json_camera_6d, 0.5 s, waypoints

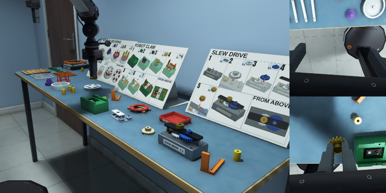R -247 -105 1195, 0 96 29, 69 21 -69, 13. L -648 -451 1482, 0 96 28, 51 24 -82, 110. Base. Camera 375, 0 -96 -29
{"right": {"position": [-0.247, -0.105, 1.195], "rotation": [0.720, -0.197, 0.665, 0.694, 0.210, -0.689], "gripper": 0.013}, "left": {"position": [-0.648, -0.451, 1.482], "rotation": [0.860, -0.141, 0.490, 0.510, 0.244, -0.825], "gripper": 0.110}, "base": [0.000, 0.000, 0.000]}

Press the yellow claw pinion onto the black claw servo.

{"right": {"position": [-0.228, -0.051, 1.093], "rotation": [0.727, -0.189, 0.660, 0.687, 0.206, -0.697], "gripper": 0.000}, "left": {"position": [-0.648, -0.452, 1.481], "rotation": [0.860, -0.142, 0.490, 0.510, 0.246, -0.824], "gripper": 0.110}, "base": [0.000, 0.000, 0.000]}
